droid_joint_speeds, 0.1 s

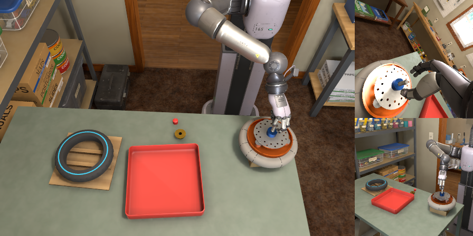R joints 116 30 66 96 -98 -53 54, 566 -5 197, 0 0 -100, 96 30 -1, 44, tips 13 11 104, 20 67 105, 5 68 105, -8 34 55. Torso joints 830. Base. Camera 1129 -301 984, -58 -3 -81, -5 100 0

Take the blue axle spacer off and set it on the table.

[-0.20, -0.03, -0.20, 0.06, -0.34, 0.24, 0.26, 0.46, 0.000, 0.000, 0.000, 0.000, 0.000, 0.000, 0.000, 0.000, 0.000, 0.000, 0.000, 0.000, 0.000, 0.000, 0.000, 0.00]
